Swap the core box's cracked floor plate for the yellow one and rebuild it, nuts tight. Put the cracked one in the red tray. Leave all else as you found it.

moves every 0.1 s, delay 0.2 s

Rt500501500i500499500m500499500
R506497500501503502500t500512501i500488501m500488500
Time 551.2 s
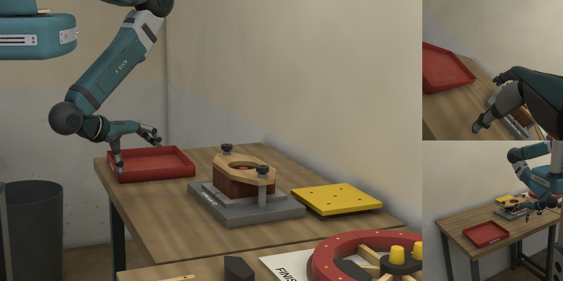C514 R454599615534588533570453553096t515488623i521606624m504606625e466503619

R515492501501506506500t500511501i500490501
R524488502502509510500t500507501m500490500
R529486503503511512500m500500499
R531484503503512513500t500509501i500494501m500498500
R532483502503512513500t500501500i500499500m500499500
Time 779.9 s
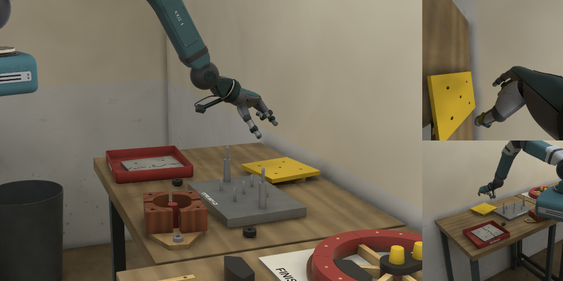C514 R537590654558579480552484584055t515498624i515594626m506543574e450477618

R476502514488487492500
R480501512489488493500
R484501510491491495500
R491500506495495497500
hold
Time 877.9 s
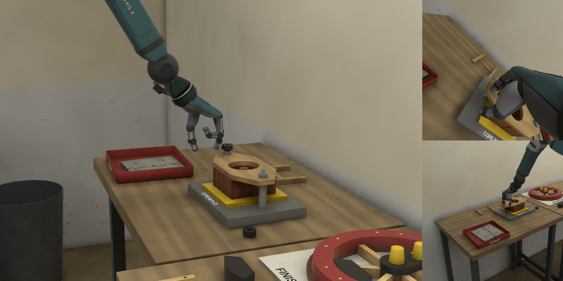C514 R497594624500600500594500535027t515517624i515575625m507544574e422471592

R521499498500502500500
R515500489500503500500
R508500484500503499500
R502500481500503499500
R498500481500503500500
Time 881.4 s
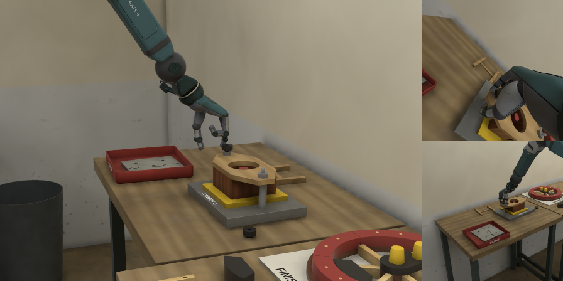C514 R501594628500600500593500536027t515517624i515576626m507544574e422474594

R510500499500501500500
R519500497500502500500
R521499492500503500500
R518498488500503500500
R510498490
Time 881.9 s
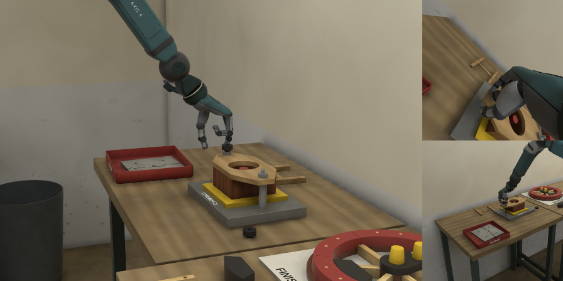C514 R504594628500600500594500535027t515517624i515576626m507544574e423476593

hold
hold
hold
R500490500
R500481499
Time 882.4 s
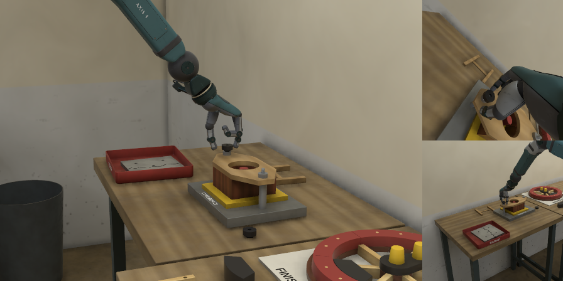C514 R509593624500600500594500533027t515517624i515576626m507544574e425478591

R501479496500501500500
R501484491500502500500t500501500i500498499
R503491482500503500500t501505500i501494499m500500499
R505496473500505500500t500500501i500499500m499500500
R507499460500507500500t500503500i500496500m500500499
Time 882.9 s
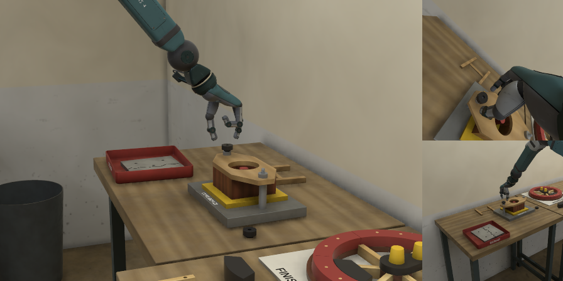C514 R509586623500600500595500532027t515517624i515576626m507544574e423472590

R508500449500508500500t500499500i500502500m500500501
R508500444500509500500i500501500
R509500443500510500500
R509500443500510500500
R509500442500510500500
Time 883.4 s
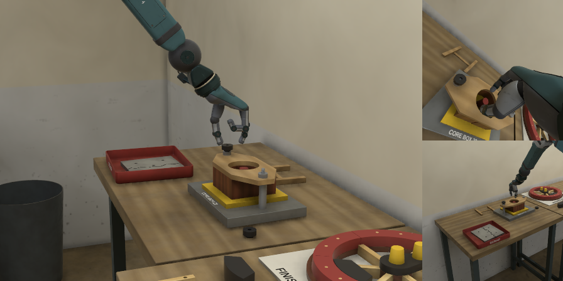C514 R512585602500600500598500520024t515520624i515574625m506544574e424470580

R509500442500509500500
R509501442499509500500
R509503442500509500500
R508508443500509500500
R507520450500508500500
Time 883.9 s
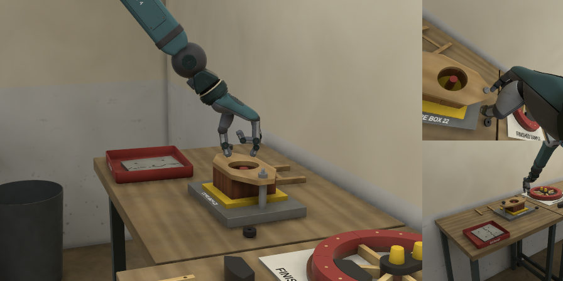C514 R517585573500600500600500502025t515519624i515574625m506544575e426470567

R506534459500506500500
R504545474500504500500
R502551486
R500548495
R500539498500500499500
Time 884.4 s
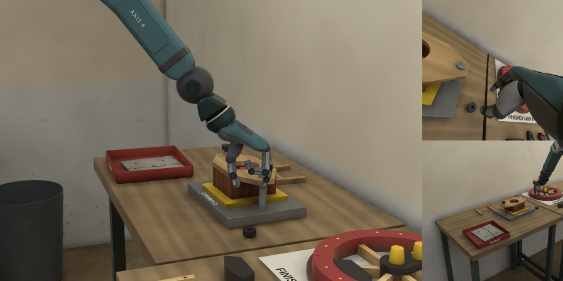C514 R520598551499600500599501489025t515519624i515574625m506544575e430482557

R500522500
R499508500
hold
hold
hold
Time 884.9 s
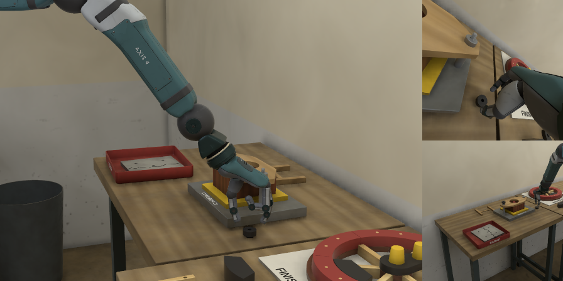C514 R521614550500600500599500489025t515519624i515574625m506544575e433496556

hold
R500507500
R499514500
R498519500
R499517500
R499510500
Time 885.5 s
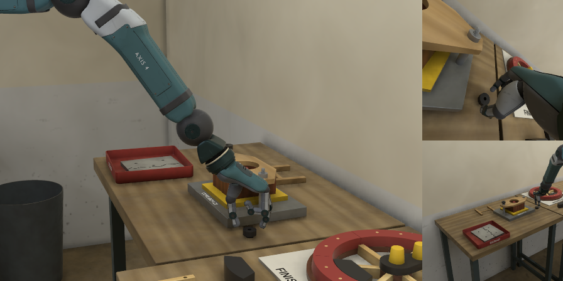C514 R520618550500600500599500489025t515519624i515574625m506544575e433498556

hold
R500500500
Rt500506500i500494500
Rt500501500i500499500m500500499
Rt500505499i500495499m500500498
Rt500504500i500495500m500500499
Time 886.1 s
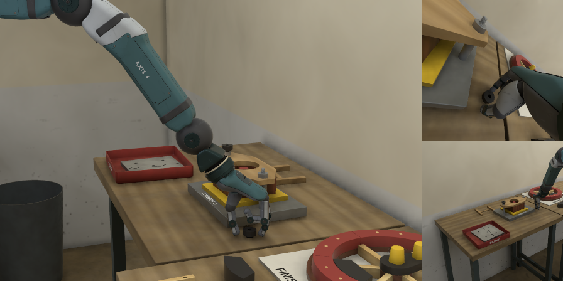C514 R520622550500600500599500489021t515521624i515572625m506544575e433503556

Rt500503500i500496500
Rt500502501i500497501m500500501
Rt500503500i500495500
Rt500504500
Rt500501499i500497499
